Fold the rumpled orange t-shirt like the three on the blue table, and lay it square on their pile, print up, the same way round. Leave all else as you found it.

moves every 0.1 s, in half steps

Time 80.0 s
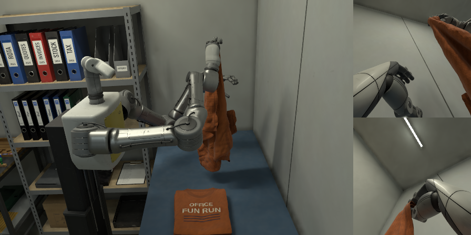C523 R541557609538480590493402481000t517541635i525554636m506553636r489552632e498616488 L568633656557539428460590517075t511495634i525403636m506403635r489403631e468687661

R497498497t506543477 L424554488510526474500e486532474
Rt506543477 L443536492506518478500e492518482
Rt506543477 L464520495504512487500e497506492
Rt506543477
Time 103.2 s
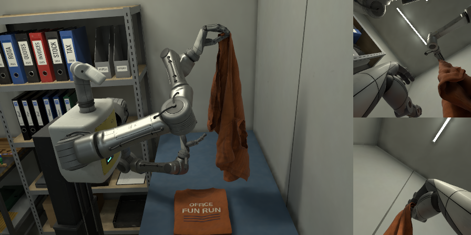C523 R546539561600492502492400500000t517541635i525554636m506553636r489552632e491592474 L515661586583446514556579476066t512490634i525408636m506407635r489407631e409717612

Rt506543477 L482486424499496477500
Rt506543477 L488486424492504485500e537508456
Rt506543477 L488486421488508489500e544504469
Rt506543477 L487488419487508491500e557498484
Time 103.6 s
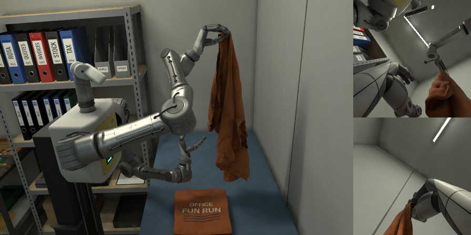C523 R546539561600492502492400500000t517541635i525554636m506553636r489552632e491592474 L512658571577438517564571470066t512490634i525408636m506407635r489407631e416719602

Rt506543477 L489490414488508492500e566496490
Rt506543477 L491490414488508492500e573494488
Rt506543477 L494494427490508493500e569492487
Rt506543477 L496494445493506496500e558490490
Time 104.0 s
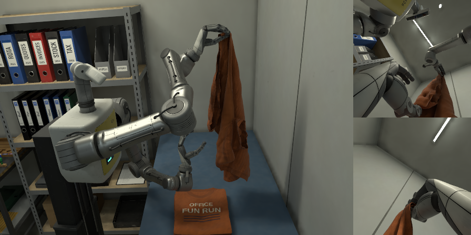C523 R546539561600492502492400500000t517541635i525554636m506553636r489552632e491592474 L511657555575436519565565461066t512490634i525408636m506407635r489407631e429718599

Rt506543477 L496496469e535492497
Rt506543477 L495496487499502499500
Rt506543477
Rt506543477
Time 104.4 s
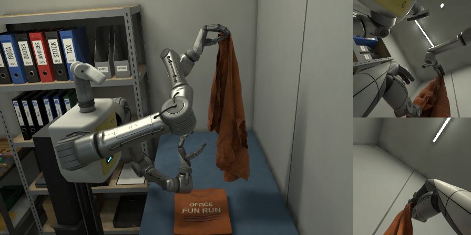C523 R546539561600492502492400500000t517541635i525554636m506553636r489552632e491592474 L511657553575436519565564459066t512490634i525408636m506407635r489407631e433717599

Rt506543477
Rt506543477
Rt506543477 L499500499
Rt506543477
Rt506543477 L499500499
Rt506543477
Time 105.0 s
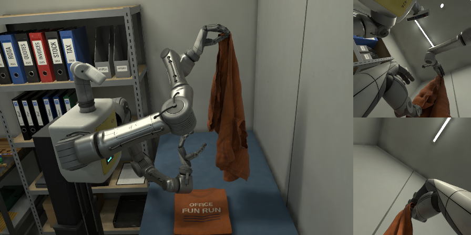C523 R546539561600492502492400500000t517541635i525554636m506553636r489552632e491592474 L511657553575436519565564459066t512490634i525408636m506407635r489407631e433717599

Rt506543477
Rt506543477
Rt506543477
Rt506543477
Rt506543477
Rt506543477
Rt506543477
Rt506543477 L500498500t499504500i500496500m500497500r500497500
Rt506543477 L507496501m500496500r500496500
Rt506543477 L517494505
Rt506543477 L526490507
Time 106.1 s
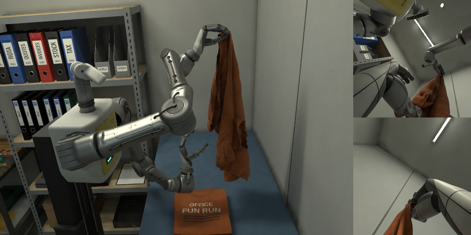C523 R546539561600492502492400500000t517541635i525554636m506553636r489552632e491592474 L512657553575436519565564459073t511493634i525404636m506404635r489404631e435717599

Rt506543477 L532486510
Rt506543477 L530484508
Rt506543477 L527482509
Rt506543477 L526480507
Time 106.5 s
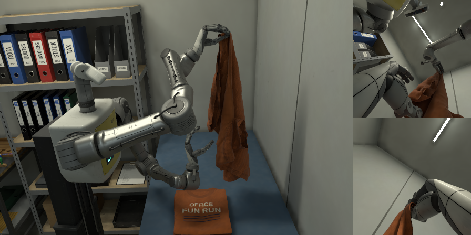C523 R546539561600492502492400500000t517541635i525554636m506553636r489552632e491592474 L520654556574436519565564459074t511494634i525404636m506404635r489403631e440716599

Rt506543477 L526478507
Rt506543477 L524476506e529490504
Rt506543477 L522474506e529490504
Rt506543477 L519468506e527492503
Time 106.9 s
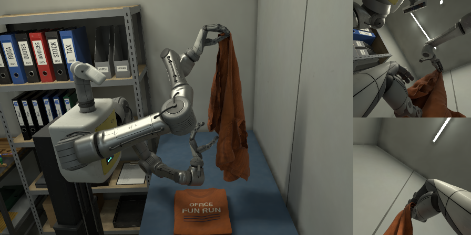C523 R546539561600492502492400500000t517541635i525554636m506553636r489552632e491592474 L526650558574436519565564459074t511494634i525404636m506404635r489403631e445714600

Rt506543477 L516468503
Rt506543477 L511474502
Rt506543477 L504482501
Rt506543477 L500490500
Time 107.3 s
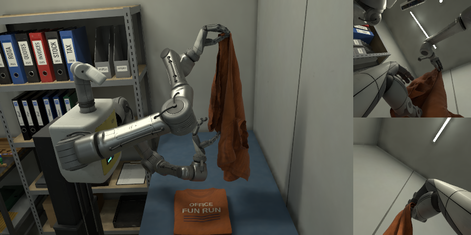C523 R546539561600492502492400500000t517541635i525554636m506553636r489552632e491592474 L529645559575436519565564459074t511494634i525404636m506404635r489403631e448713600

Rt506543477
Rt506543477
Rt506543477
Rt506543477 Lt500501500r500501500
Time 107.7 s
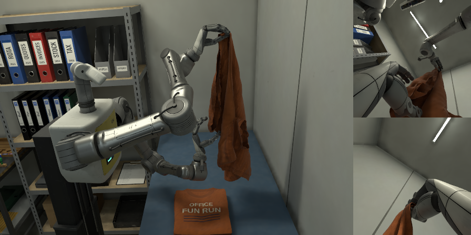C523 R546539561600492502492400500000t517541635i525554636m506553636r489552632e491592474 L529644559575436519565564459074t511494634i525404636m506404635r489403631e448713600

Rt506543477 Lt500498500i500503500m500504500r500504500
Rt506543477 Lt501497500i500504500m500505500r500505500
Rt506543477 Li500504500m500505500r500505500
Rt506543477 Lt501497500i500504500m500505500r500505500
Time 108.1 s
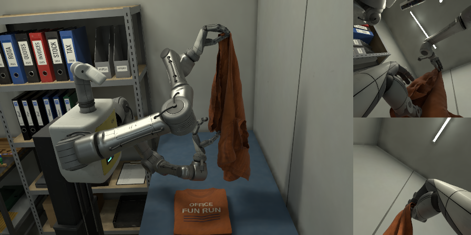C523 R546539561600492502492400500000t517541635i525554636m506553636r489552632e491592474 L529644559575436519565564459068t512492634i525407636m506408635r489407631e448713600

Rt506543477 Lt501497500i500504500m500505500r500505500
Rt506543477 Lt501497500i500505500m500505500r500505500
Rt506543477 Lt501496500i500505500m500505500r500505500
Rt506543477 Lt501496500i500505500m500505500r500505500
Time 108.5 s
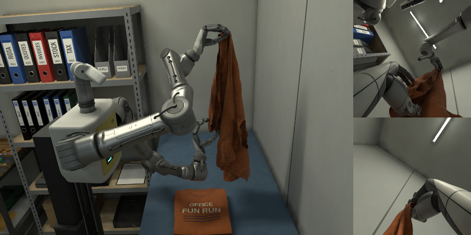C523 R546539561600492502492400500000t517541635i525554636m506553636r489552632e491592474 L529644559575436519565564459058t512488634i525414636m506415635r489414631e448713600

Rt506543477 Lt501496500i500505500m500505500r500505500
Rt506543477 Lt501496500i500505500m500505500r500505500
Rt506543477 Lt501496500i500505500m500505500r500505500
Rt506543477 Lt501495500i500506500m500505500r500505500
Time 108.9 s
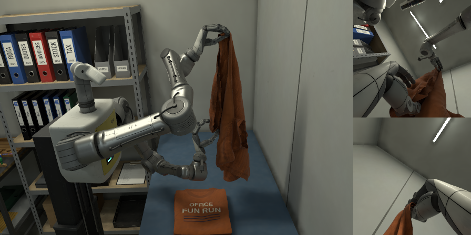C523 R546539561600492502492400500000t517541635i525554636m506553636r489552632e491592474 L529644559575436519565564459046t513483634i525420636m506421635r489421631e448713600

Rt506543477 Lt501495500i500506500m500505500r500505500
Rt506543477 Lt501495500i500506500m500505500r500505500
Rt506543477 Lt501495500i500506500m500505500r500505500
Rt506543477 Lt501495500i500506500m500505500r500505500
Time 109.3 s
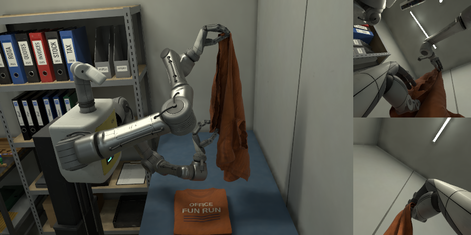C523 R546539561600492502492400500000t517541635i525554636m506553636r489552632e491592474 L529644559575436519565564459033t514477634i525428636m506428635r489427631e448713600

Rt506543477 Lt501495500i500506500m500505500r500505500
Rt506543477 Lt501495500i500506500m500505500r500505500
Rt506543477 Lt501495500i500506500m500505500r500505500
Rt506543477 Lt501495500i500506500m500505500r500505500
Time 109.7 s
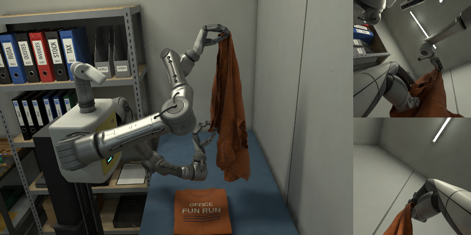C523 R546539561600492502492400500000t517541635i525554636m506553636r489552632e491592474 L529644559575436519565564459020t515471634i525435636m506434635r489434631e448713600

Rt506543477 Lt501495500i500506500m500505500r500505500
Rt506543477 Lt501495500i500506500m500505500r500505500
Rt506543477 Lt501495500i500507499m500505500r500505500
Rt506543477 Lt501495500i500507499m500505500r500505500
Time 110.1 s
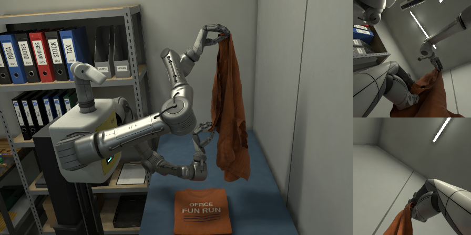C523 R546539561600492502492400500000t517541635i525554636m506553636r489552632e491592474 L529644559575436519565564459006t516464634i525443636m506440635r489440631e448713600

Rt506543477 Lt501495500i500506499m500505500r500505500
Rt506543477 Lt501495500m500505500r500505500
Rt506543477 Lt501495500m500506500r500505500
Rt506543477 Lt501493500
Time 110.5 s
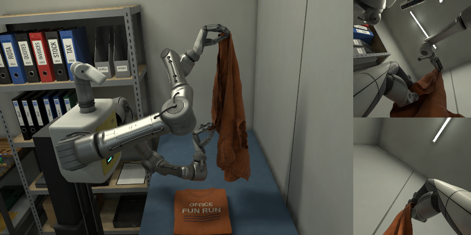C523 R546539561600492502492400500000t517541635i525554636m506553636r489552632e491592474 L529644559575436519565564459000t516462635i526447636m506445637r489447632e448713600

Rt506543477 Lt501488496i498507497m500504497
Rt506543477 Lt503471488i495515493m499509494
Rt506543477 Lt506459479i493523489m499514492
Rt506543477 Lt506457477i491522488m499515492
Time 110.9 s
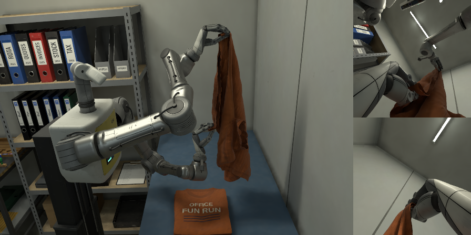C523 R546539561600492502492400500000t517541635i525554636m506553636r489552632e491592474 L529644559575436519565564459000t517459635i528448635m505448635r489448632e448713600

Rt506543477 Lt506459478i490521489
Rt506543477 Lt506459478i491523488
Rt506543477 Lt505459478
Rt506543477 Lt506459478
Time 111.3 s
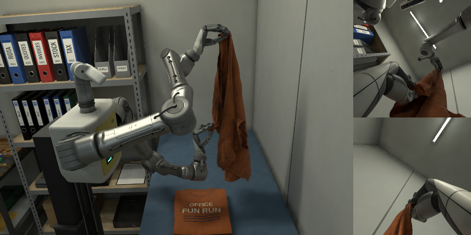C523 R546539561600492502492400500000t517541635i525554636m506553636r489552632e491592474 L529644559575436519565564459000t517458635i527447635m507448636r489448632e448713600

Rt506543477 Lt506459478
Rt506543477 Lt506459478
Rt506543477 Lt506459478
Rt506543477 Lt506459478
Rt506543477 Lt506459478
Rt506543477 Lt506459478
Rt506543477 Lt506459478
Rt506543477 Lt506459478
Rt506543477 Lt506459478
Rt506543477 Lt506459478
Rt506543477 Lt506459478
R497498492t506543477 L502494504503500500500t506459478
R498498485501496499500t506543477e506522484 L508490518506502500500t506459478
R500500473500494497500t506543477e510536474 L516486536510506501500t506459478
R504502463500492497500t506543477e509540460 L525480553513508504500t506459478
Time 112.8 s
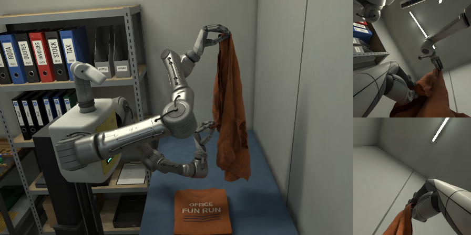C523 R546540559600491504491400499000t517541635i525554636m506553636r489552632e492595471 L531643562575436515564566460000t517458635i527447635m507448636r489448632e448712605

R505502456500490497500t506543477e506532452 L530474562516510503500t506459478
R503500455501488496500t506543477 L531470564516510503500t506459478
R503502455501490496500t506543477 L529470561516510503500t506459478
R503504455501490496500t506543477 L527468560516510503500t506459478e508460577
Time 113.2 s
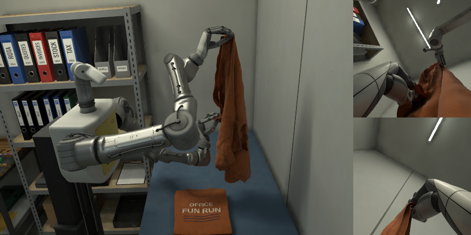C523 R548540550599489511489401499000t517541635i525554636m506553636r489552632e493601461 L538637575577436502560571464000t517458635i527447635m507448636r489448632e450707621

R501504457501490496500t506543477 L528466558516510503500t506459478
R501504457503488497500t506543477 L527464557516510503500t506459478
R502504459500490497500t506543477 L525462553516510503500t506460478
R501504460500490497500t506543477 L522460550516510503500t505460478
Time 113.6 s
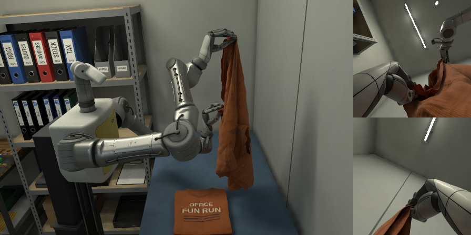C523 R549542543597487519487401497000t517541635i525554636m506553636r489552632e492604450 L545631586578439489556577468000t517458635i527447635m507448636r489448632e451698636

R498504460501490496500t506543477 L521458546516510503500t505460478
R498504460501488496500t506543477 L519458544516510503500t505460478e509444562
R498506463501490496500t506543477 L518456540516510503500t505460478
R497506465501490496500t506543477 L516454536516510503500t505460478
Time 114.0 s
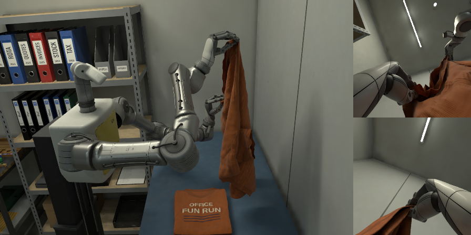C523 R549543536595484526485401496000t517541635i525554636m506553636r489552632e490608441 L549623595578442476552581473000t517458634i527447635m507448636r489448632e452686649

R494506465503490497500t506543477 L514454532516510503500t505460478
R494504465500490497500t506543477e485508457 L511452529516510503500t505460478
R494506465500490497500t506543477e485506460 L511450526513510504500t505460478
R493506466503490497500t506543477e485508462 L508450524507512504500t505460478
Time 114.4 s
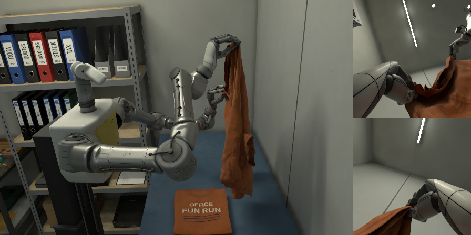C523 R549545529593482533483402495000t517541635i525554636m506553636r489552632e487610433 L553614601577448465548585478000t517458634i527447635m507448636r489448632e452675658

R493508469503492497500t506543477e490520472 L508448521504514504500t505460478
R491510471501492499500t506543477 L508446521502514504500t505460478
R494510471500492497500t506543477 L510442522502514504500t505460478
R493510469503492497500t506543477 L508442521503512506500t505460478
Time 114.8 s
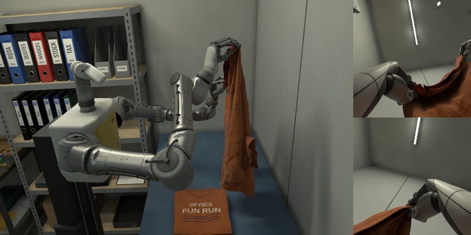C523 R548547524591481538482402492000t517541635i525554636m506553636r489552632e484614426 L555603606575451456543587475000t517458634i527447635m507448636r489448632e454666663

R491510471503492497500t506543477 L507436519504512504500t505460478
R490510472501492496500t506543477 L505436518504514504500t505460478
R493510472501492496500t506543477 L505434518502514504500t505460478e514446518
R492514474503492497500t506543477 L505432515502514504500t505460478
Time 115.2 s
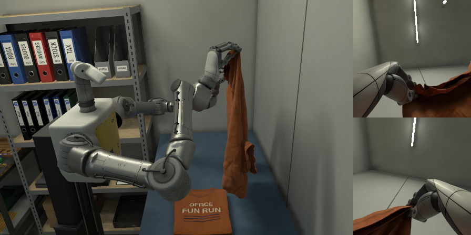C523 R547550519588478543481402490000t517541635i525554636m506553636r489552632e482619421 L557591610571454447537589474000t517458634i527447635m507448636r489448632e455655667

R492514474501492499500t506543477 L505430513503512506500t505460478
R490512472501492499500t506543477 L505426513504512504500t505460478
R489512474501492496500t506543477 L502426510504514504500t505460478
R490514475501492496500t506543477 L500424508504514504500t505460478
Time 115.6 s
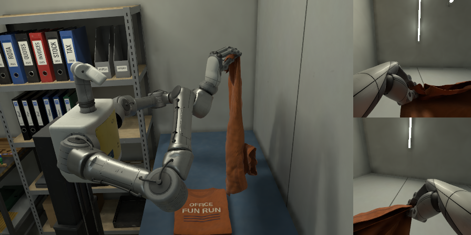C523 R546553514585477547480403488000t517541635i525554636m506553636r489552632e479624416 L559577612567458439532591473000t517458634i527447635m507447636r489448632e458644670

R490516478503492497500t506543477 L500422508502512504500t505460478e513448504
R488516478503492497500t506543477 L500420508502512504500t505460478
R488514481t506543477 L499428504502512504500t505460478
R489510485501496499500t506543477 L497442500503510503500t505460478
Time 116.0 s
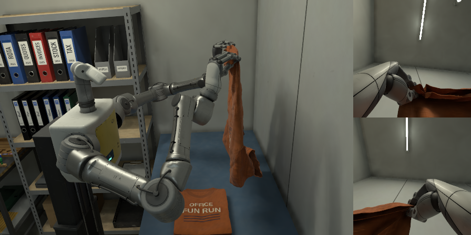C523 R544556510582475551479403486000t517541635i525554636m506553636r489552632e476630413 L560562614562461432526592472000t517458634i527447635m507447636r489448632e460634670

R491504489501496499500t506543477 L496462499t505460478
Rt506543477 L496482499t505460478
Rt506543477 L496494499499500501500t505460478
Rt506543477 Lt505460478
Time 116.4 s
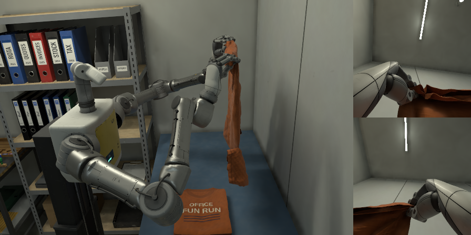C523 R543557509581474553478403486000t517541635i525554636m506553636r489552632e475631413 L560557614561462430525593472000t517458634i527447635m507447636r489448632e461631670

Rt506543477 Lt505460478
Rt506543477 Lt505460478
Rt506543477 L496498496t505460478
Rt506543477 Lt505460478
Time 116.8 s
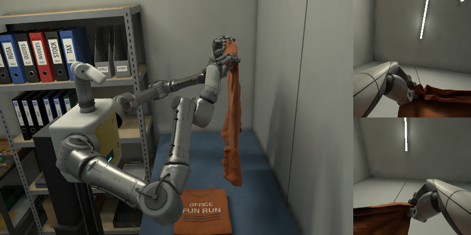C523 R543557509581474553478403485000t517541635i525554636m506553636r489552632e475631413 L560557614561462430524593471000t517458634i527447635m507447636r489448632e461631670

Rt506543477 Lt505460478
Rt506543477 Lt505460478
Rt506543477 Lt505460478
Rt506543477 Lt505460478
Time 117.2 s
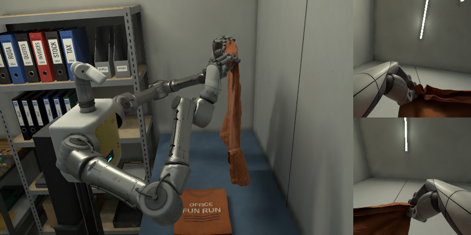C523 R543557509581474553478403486000t517541635i525554636m506553636r489552632e475631413 L560557614561462430524593471000t517458634i527447635m507447636r489448632e461631670

Rt506543477 Lt505460478
Rt506543477 Lt505460478
Rt506543477 Lt505460478
Rt506543477 Lt505460478
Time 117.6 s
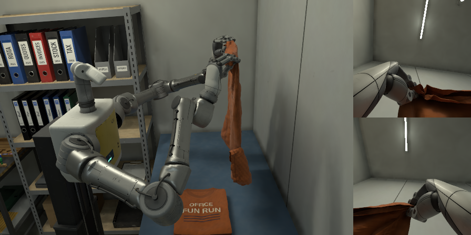C523 R543557509581474553478403486000t517541635i525554636m506553636r489552632e475631413 L560557614561462430524593471000t517458634i527447635m507447636r489448632e461631670

Rt506543477 Lt505460478
Rt506543477 Lt505460478
Rt506543477 Lt505460478
Rt506543477 Lt505460478
